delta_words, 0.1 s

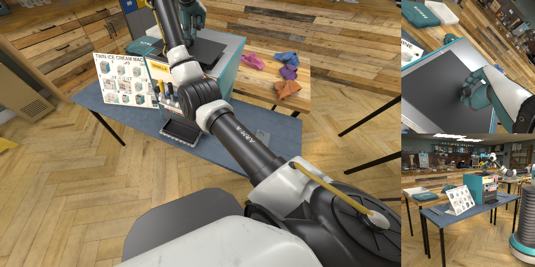R -35 223 593, 0 100 0, 26 0 97, 19, tips 15 28 124, 25 62 125, 6 63 125, -10 43 56, -22 42 51. Base. Head -20 52. Camera 1387, 2 83 56, 100 -2 0

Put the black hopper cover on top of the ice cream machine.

R down 2 tipaway 0 close 15t503528489i497486494m499485494r500500500l501499501
